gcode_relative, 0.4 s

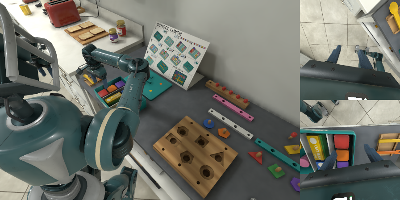R 472 60 94, 0 1 -100, 41 91 1, 85. L 459 379 128, -1 1 -100, -4 -100 0, 54. Base. Camera -164 -391 730, 65 16 -74, 20 -98 -3

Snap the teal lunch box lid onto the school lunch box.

T1 G91 G1 X57.3 Y-89.4 Z1.9 A-0.3 B-0.1 C-4.2 S85.9
